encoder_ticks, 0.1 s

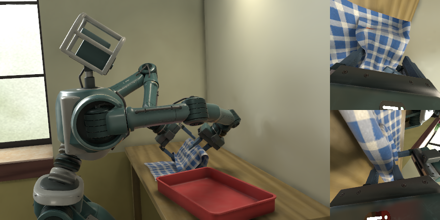R joints 94 5 -112 55 -26 87 -42, 442 46 79, -63 41 -66, -73 -1 68, 32. L joints 119 24 -126 139 -134 76 35, 407 96 86, 71 0 -70, 70 -2 71, 110. Torso joints 259. Base. Camera 17 -1373 460, 21 97 -13, 98 -22 -5
3119,2108,776,2677,1748,3039,1576,32,3398,2318,611,3631,526,2917,2447,110,259,0,0,2048

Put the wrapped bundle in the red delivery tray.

3138,2126,772,2730,1733,2997,1583,28,3477,2482,603,3614,672,2803,2194,110,260,0,0,2048
